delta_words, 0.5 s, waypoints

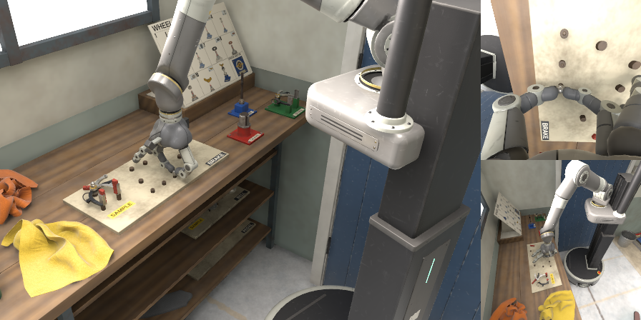R -175 739 1081, 0 100 1, -82 -1 57, 7, tips 0 -17 158, 30 124 157, 0 13 161, -30 125 157. Base. Camera 768, 1 54 84, 100 -2 0

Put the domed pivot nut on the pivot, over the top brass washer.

R right 0 close 7t500505497i500491508m500491495r500491507 B500500500
